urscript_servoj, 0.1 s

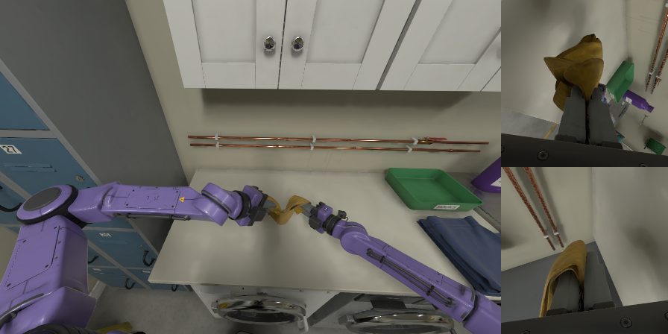R joints 52 58 104 107 -97 0 -104, 576 -89 134, 63 75 -21, -19 -11 -98, 8. L joints 91 54 94 137 -106 -64 -16, 451 21 255, 56 -55 -62, 53 -34 77, 7. Torso joints 827. Base. Head 11 40. Camera 133 17 674, 75 15 -64, 20 -98 0
servoj([0.9030, 1.0075, 1.8114, 1.8756, -1.6863, 0.0014, -1.8205]) # right
rq_move(233) # right
servoj([1.5808, 0.9434, 1.6369, 2.3876, -1.8503, -1.1097, -0.2773]) # left
rq_move(235) # left
set_torso([0.827])
set_base([0.000, 0.000, 0.0000])
set_head([0.2005, 0.6996])

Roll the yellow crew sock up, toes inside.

servoj([0.9025, 1.0073, 1.8125, 1.8756, -1.6861, 0.0008, -1.8208]) # right
rq_move(238) # right
servoj([1.5800, 0.9410, 1.6400, 2.3911, -1.8497, -1.1155, -0.2731]) # left
rq_move(240) # left
set_base([0.000, 0.000, 0.0003])
